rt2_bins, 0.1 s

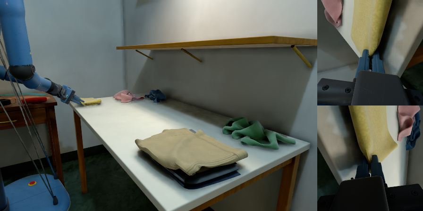R 421 23 28, 83 -11 -55, 55 -7 83, 9. L 439 163 29, 82 -12 -56, -55 7 -83, 9. Base. Camera -58 -1331 350, 63 74 -25, 76 -65 0

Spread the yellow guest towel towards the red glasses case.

0 128 128 128 128 128 128 241 128 128 128 128 128 128 241 128 128 128
